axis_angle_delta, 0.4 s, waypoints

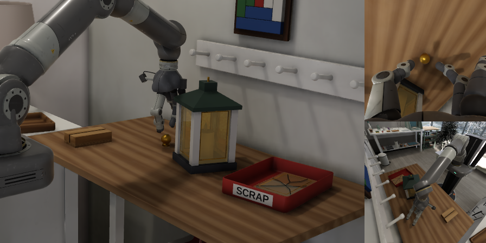R 730 211 76, 0 0 -100, 94 33 0, 52, tips 0 -38 176, 30 125 157, 0 36 178, -30 125 157. Camera -472 -1190 561, 65 72 -25, 75 -66 4

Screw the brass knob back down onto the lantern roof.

position: 0.0 -0.4 -4.7; gripper: 5.2; thumb: 0.0 0.0 0.0; index: 0.0 -0.1 0.0; middle: 0.0 0.0 0.0; ring: 0.0 -0.1 0.0
